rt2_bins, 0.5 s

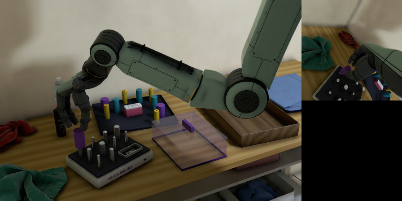R 487 367 146, 0 0 -100, 95 30 0, 27, tips 19 32 149, 31 78 150, 8 78 150, -13 48 77. Base. Camera -453 753 691, 75 -50 -44, -57 -82 -3

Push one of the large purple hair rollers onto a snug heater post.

0 130 128 126 128 128 128 243 128 136 128 128 121 128 128 121 128 128 128 128 128 128 128
